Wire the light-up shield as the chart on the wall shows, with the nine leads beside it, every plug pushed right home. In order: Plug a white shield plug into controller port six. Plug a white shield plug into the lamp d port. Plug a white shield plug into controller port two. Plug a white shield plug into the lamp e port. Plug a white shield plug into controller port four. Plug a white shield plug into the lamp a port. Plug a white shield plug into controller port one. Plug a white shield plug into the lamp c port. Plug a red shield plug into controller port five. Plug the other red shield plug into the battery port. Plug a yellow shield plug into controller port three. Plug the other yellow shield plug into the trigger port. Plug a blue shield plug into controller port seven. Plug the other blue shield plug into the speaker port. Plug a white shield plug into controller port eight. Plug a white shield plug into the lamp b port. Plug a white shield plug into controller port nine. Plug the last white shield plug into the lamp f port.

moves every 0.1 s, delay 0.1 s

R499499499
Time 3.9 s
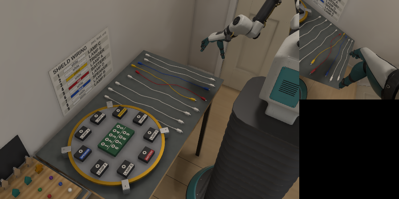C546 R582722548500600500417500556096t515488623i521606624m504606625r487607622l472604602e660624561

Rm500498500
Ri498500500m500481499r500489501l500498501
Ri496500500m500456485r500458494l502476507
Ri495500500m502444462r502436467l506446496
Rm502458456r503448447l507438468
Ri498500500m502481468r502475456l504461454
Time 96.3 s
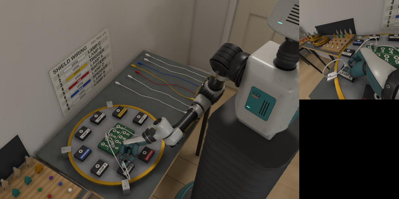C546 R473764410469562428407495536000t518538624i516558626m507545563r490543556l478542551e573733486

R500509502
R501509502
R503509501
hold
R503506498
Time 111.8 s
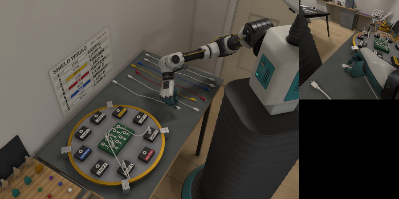C546 R532765495535590474462488408001t517536625i516557626m506545563r490542556l478542551e597717552

R465480487499490521500
R465480487499490521500
R465480487500491521500
R465480487500491520500
R465479486500491520500
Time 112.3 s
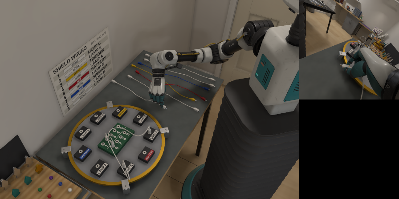C546 R514756489508597476483478404001t517536625i516557626m506545563r490542556l478542551e588722543

R464477486500490521500
R465476486500491521500
R465475486500491521500
R465476485501491521500
R464476485501491521500
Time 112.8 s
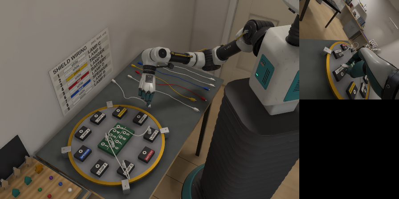C546 R496746483480595475505476403001t517536625i516557626m506545563r490542556l478542551e577724533

R465477484501491521500
R465478483501491521500
R466482481501491521500
R467486478500492521500
R468491475500492521500
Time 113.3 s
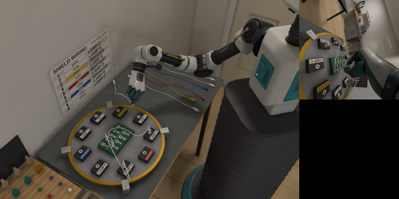C546 R478736476454584471527483405001t517536625i516557626m506545563r490542556l478542551e565723521

R470495473501492520500t500514496i502486495r500501500
R473502472502492519500
R478510473502492517500
R484522477501493514500t500516494i503483493
R489531482501495511500t501519493i504481492
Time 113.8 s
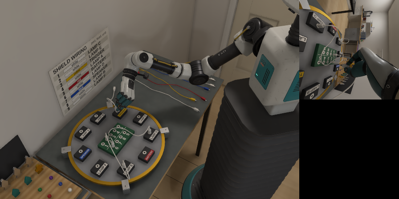C546 R463736464434567465543495410000t517536625i516557626m506545563r490543556l478542551e558722507

R495538489t501517494i503483493
R499540495501499503500t501519493i503481492
R502535499t502521492i501478491
R502527499t502514495i501485494m500500499
R502517499t502512496i499487495
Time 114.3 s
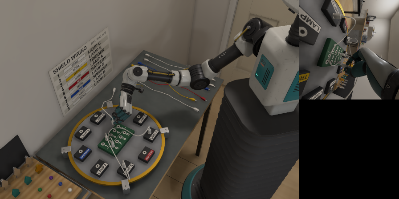C546 R460752459430561462548500412000t516536625i519557626m506545563r490543556l478542551e559723501

R502509499
R501503499i502488496
hold
R501498500
hold
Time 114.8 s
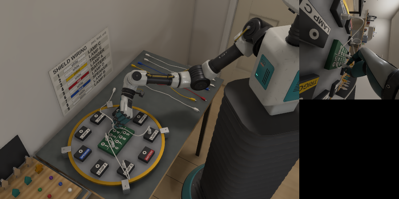C546 R460758459430560462548501412001t517535625i517557626m506545562r490543556l478542551e559723501

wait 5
R502498499
hold
hold
hold
R501499499499500500500
R502501499
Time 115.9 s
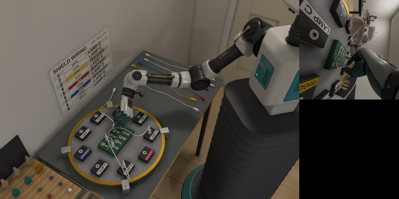C546 R460758459430560462548500412001t517535625i517557626m506545562r490543556l478542551e559723501

R502504500498500501500
R502507499
R502508500
R501507499
R501505500
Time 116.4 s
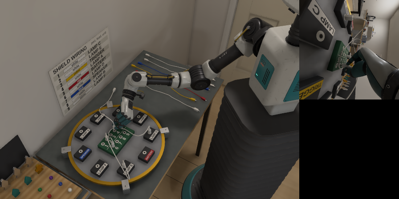C546 R460761459429559461548499412001t517535625i517557626m506545562r490543556l478542551e559723501

R501505500
R501504500t503515495i502484494m500500501
R500503500t504517494i502481492
Rt505520493i503479491
R501502500t505522492i504477490
